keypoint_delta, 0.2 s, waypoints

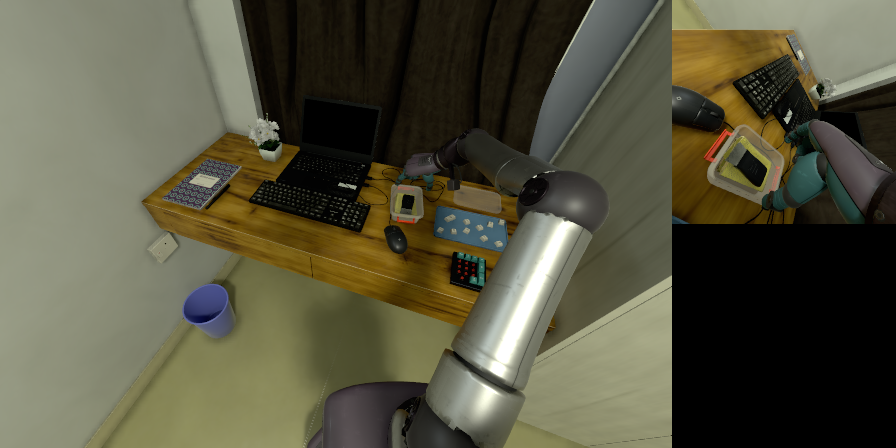R 248 569 693, 10 94 33, -96 0 27, 57, tips 15 -3 125, 15 96 125, 6 43 75, -10 40 66, -22 39 60. Base. Camera 694, 0 74 68, 100 0 0

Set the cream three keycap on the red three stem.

R513510495482506453562506477t500522499i500480500m500499500r500500501l500500501 B500500500
